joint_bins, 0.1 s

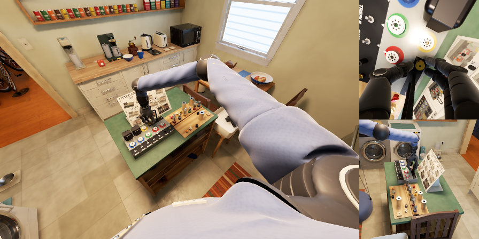R joints 85 12 -109 78 -68 -1 112, 835 39 932, 0 0 -100, 72 69 0, 27, tips 0 -25 176, 15 25 178, -15 24 178. Torso joints 902. Base. Head -17 49. Camera 150 -11 1717, 62 -20 -76, -29 -96 1

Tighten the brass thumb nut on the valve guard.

131 127 122 130 133 132 97 46 128 128 128 128 128 128 128 128 128 127 128 128 128 128 128
